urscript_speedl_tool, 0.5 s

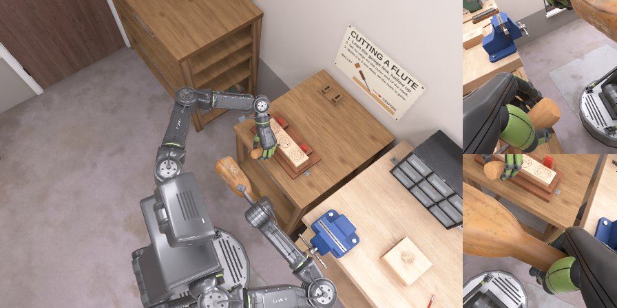R 54 1250 341, -39 92 1, 75 31 58, 0, tips 13 50 119, 20 41 122, 5 35 117, -11 44 118, -27 46 108. L 84 1306 603, -26 94 -20, -53 3 85, 33, tips 11 -22 124, 21 -71 125, 4 -70 125, -13 -68 122, -27 -68 109. Base. Camera 2278, -2 91 42, 100 2 0

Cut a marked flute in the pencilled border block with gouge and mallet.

speedl(in_tool([0.005, -0.023, -0.003, 0.03, 0.00, -0.08]), a=5) # right
rq_move(255) # right
set_thumb([0.000, 0.000, 0.000]) # right
set_index([0.000, 0.000, 0.000]) # right
set_middle([0.000, 0.000, 0.000]) # right
set_ring([0.000, 0.000, 0.000]) # right
set_little([0.000, 0.000, 0.000]) # right
speedl(in_tool([-0.004, 0.002, 0.001, 0.00, 0.00, 0.00]), a=5) # left
rq_move(207) # left
set_thumb([-0.005, 0.001, 0.001]) # left
set_index([0.000, 0.000, 0.000]) # left
set_middle([0.000, 0.000, 0.000]) # left
set_ring([0.000, 0.003, -0.001]) # left
set_little([0.000, 0.000, 0.000]) # left
set_base([0.000, 0.000, 0.000])
